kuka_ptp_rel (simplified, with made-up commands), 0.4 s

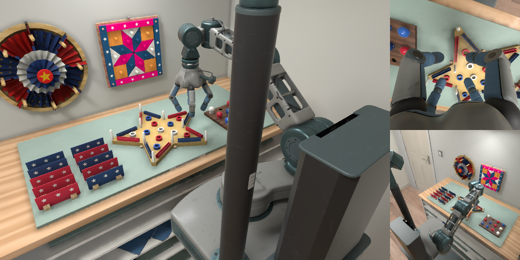R joints 113 -111 47 43 -70 90 11, 449 -96 139, 0 0 -100, 53 85 0, 69, tips 0 -44 158, 44 0 158, 0 44 158, -44 0 158. Torso joints 551. Base. Camera -294 425 630, 68 -49 -55, -59 -81 -1

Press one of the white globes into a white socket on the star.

PTP_REL {A1 -4.68, A2 11.29, A3 5.64, A4 -5.36, A5 2.54, A6 0.43, A7 -4.20}
GRIP(69.6)
